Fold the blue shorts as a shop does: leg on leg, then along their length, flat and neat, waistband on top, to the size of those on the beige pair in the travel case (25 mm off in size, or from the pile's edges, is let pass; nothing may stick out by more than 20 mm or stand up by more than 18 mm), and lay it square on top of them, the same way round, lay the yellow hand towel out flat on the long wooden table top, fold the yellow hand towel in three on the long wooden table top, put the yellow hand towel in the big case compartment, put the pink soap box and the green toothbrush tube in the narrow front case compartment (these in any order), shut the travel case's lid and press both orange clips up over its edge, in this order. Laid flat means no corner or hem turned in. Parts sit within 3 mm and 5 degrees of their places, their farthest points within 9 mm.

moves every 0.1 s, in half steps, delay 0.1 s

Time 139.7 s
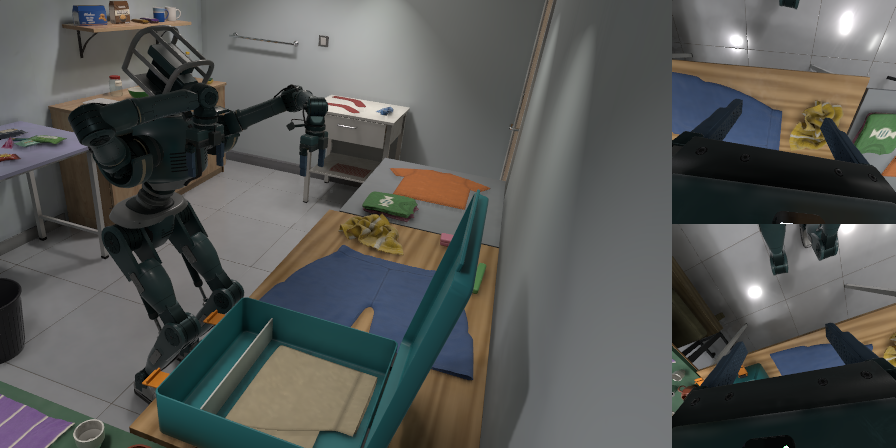C527 R421634592499600500546501589110e365591544 L498647648500600500546500589110e475603718

hold
B503498502
B510495509
B521489518
B533484527
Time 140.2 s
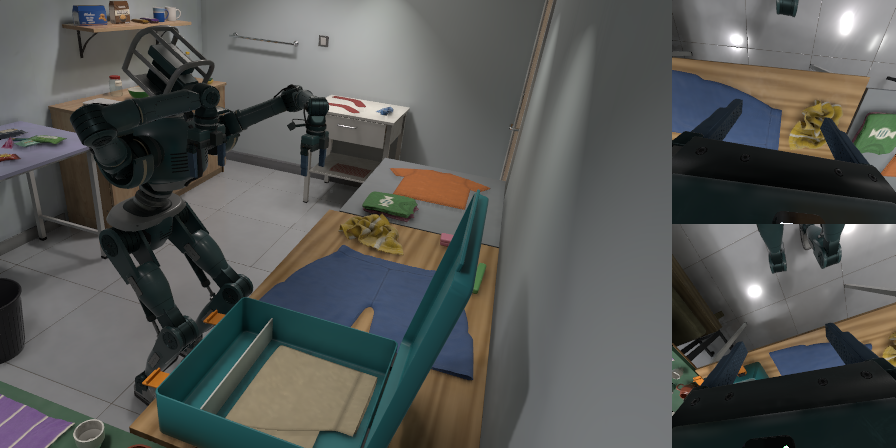C527 R423634591499600500545501589110e367591542 L499646648500600500545500589110e476603718

B543479534
B550476540
B555473545
B559471548
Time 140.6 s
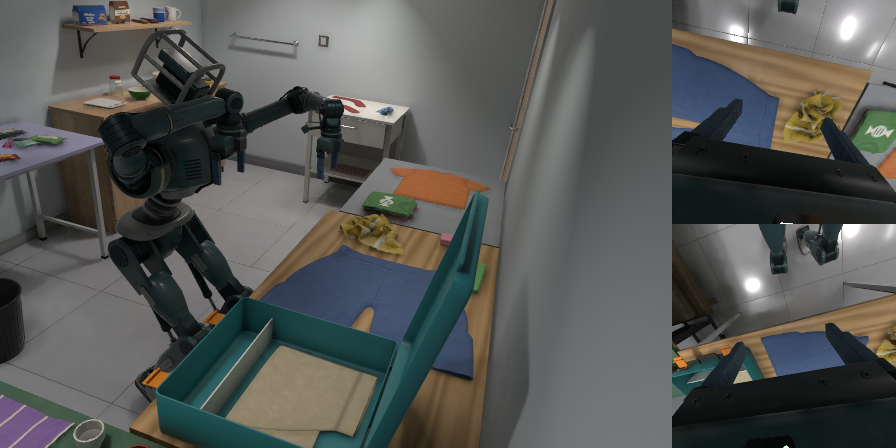C527 R443634581499600500535501593110e390591528 L513646645500600500535500594110e481603713

B561470550
B561471549
B558473547
B553475543
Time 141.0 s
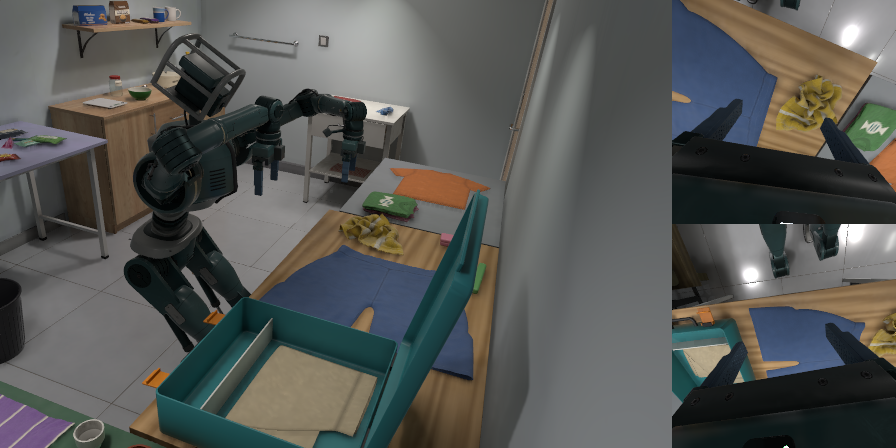C527 R471634570499600500522500598110e426591511 L531647644500600500522500598110e490603707

B546478538
B537481531
B528486523
B517491514
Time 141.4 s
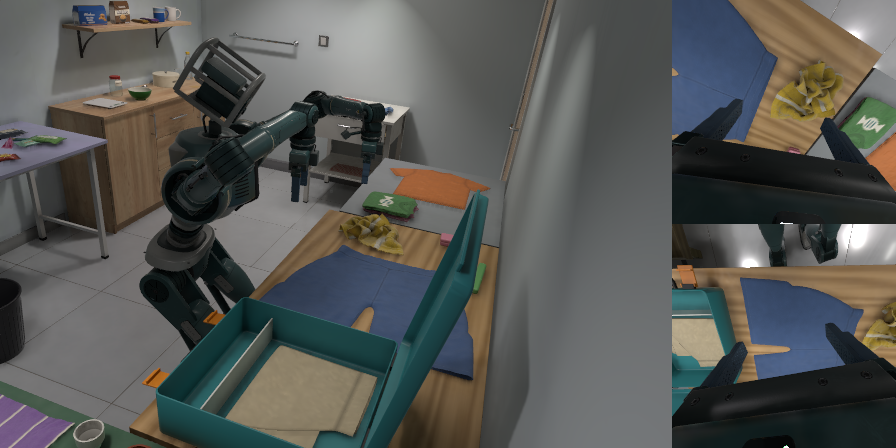C527 R493634565499600500511501599110e456591501 L545647645499600500511500599110e497603703

hold
hold
B500500500
B506499501
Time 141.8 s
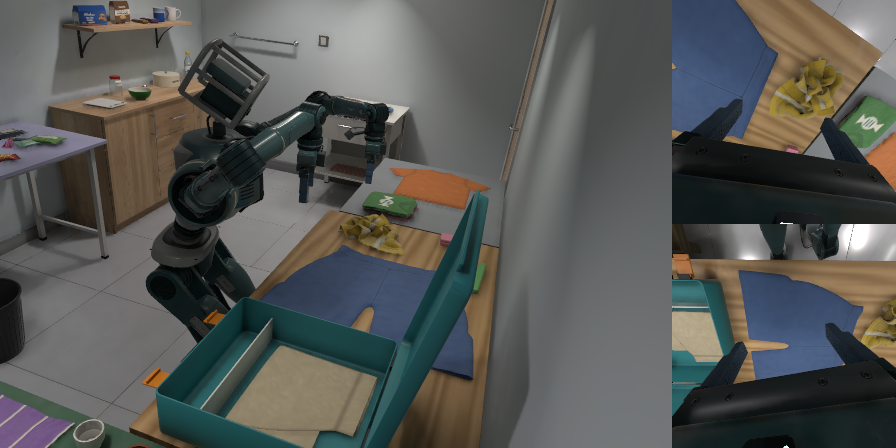C527 R496634565499600500510501600110e463591499 L546646645500600500510500600110e499603702

B516498501
B524497500
B523497500
hold
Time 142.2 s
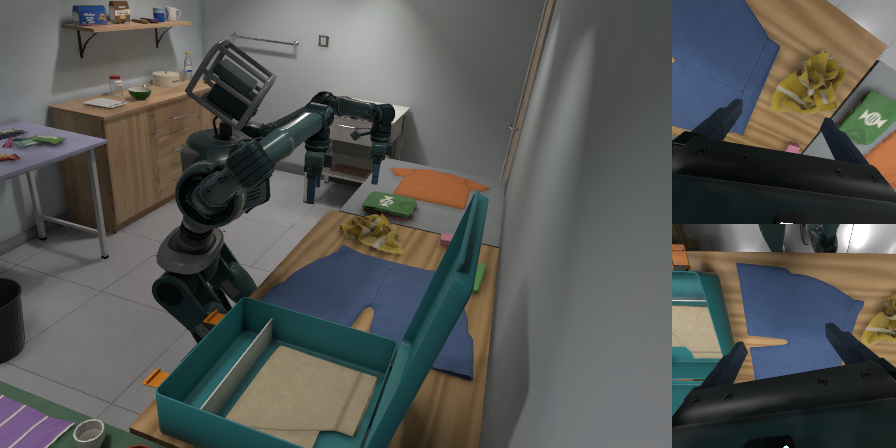C527 R503634563499600500510501600110e468591498 L553647644500600500510500600110e504603701

hold
hold
hold
hold
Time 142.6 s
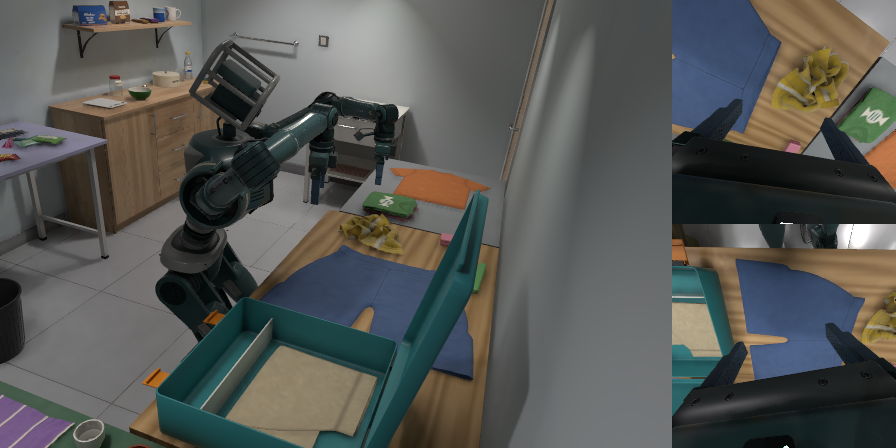C527 R504634563499600500510501600110e471591497 L554646644500600500510500600110e507603700

hold
hold
R500502500 L500502500
R500512500e500512500 L500512500e500512500
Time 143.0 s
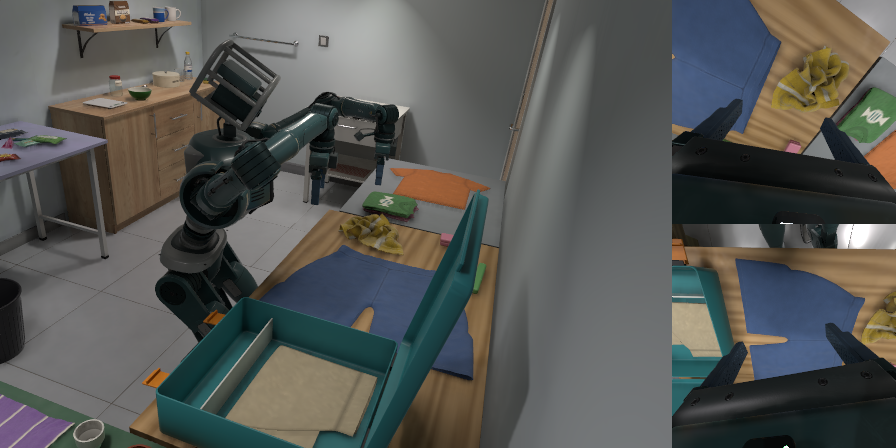C527 R504634563499600500510501600110e471591497 L555646644500600500509500600110e507603700

R500526500e500526500 L500526500e500526500
R500542500e500540500 L500542500e500540500
R500552500e501546498 L500552500e502548501
R500552500e501548498 L500552500e502548501
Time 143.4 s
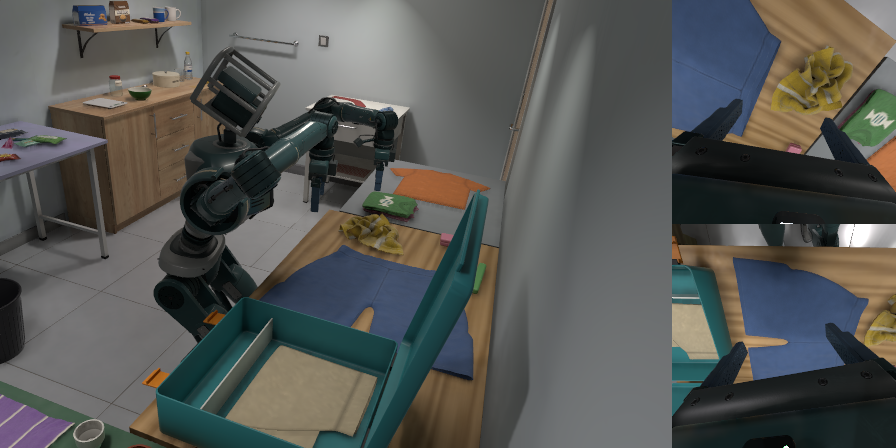C527 R504641563499600499510501600110e471595497 L555653644500600500509500600110e507608700

R500546500e501546498 L500546500e500544500
R500544500e500544500 L500544500e500542500
R500544500e500542500 L500544500e500544500
R500542500e500542500 L500542500e500544500
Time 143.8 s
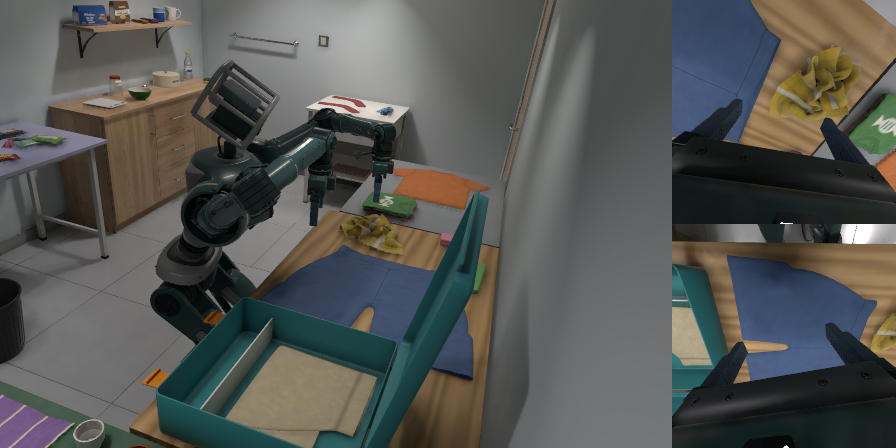C527 R504651563499600500510501600110e471605497 L555663644500600500509500600110e507617700

R500540500e500542500 L500540500e500542500
R500534500e499540502 L500534500e498538499
R500522500e498530503 L500522500e498530496
hold
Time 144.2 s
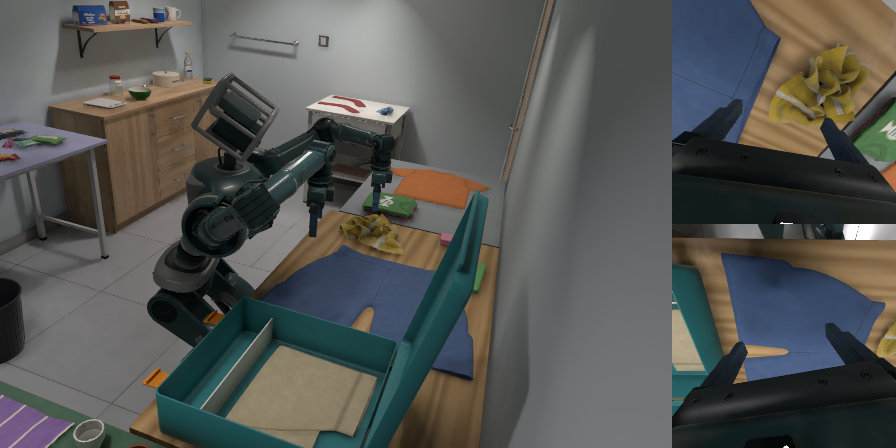C527 R504659563499600500510500600110e471614497 L555671644500600500509500600110e507626700

hold
hold
hold
hold
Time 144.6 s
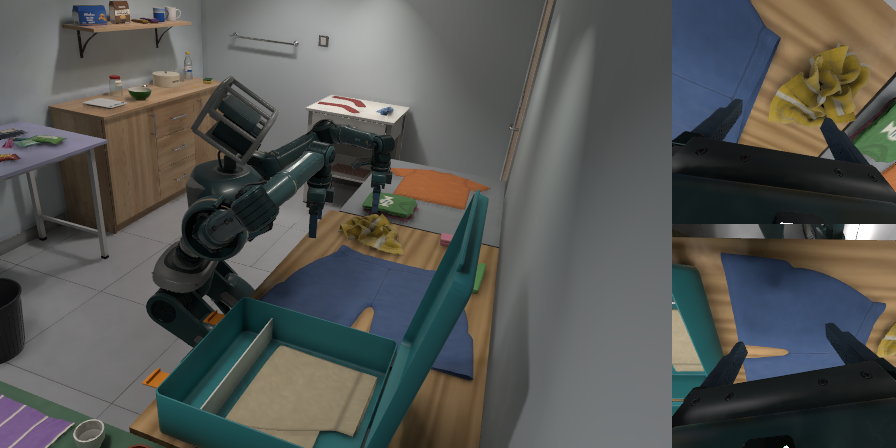C527 R504659563499600500510501600110e471616497 L555671644500600500510500600110e507628700

R502500497501508498500 L501500498498494499500
R505500491501516498496 L503498495498486499496
R508500486500526496500 L504496490497478498500
R513500482501534494500 L506496487496472495494
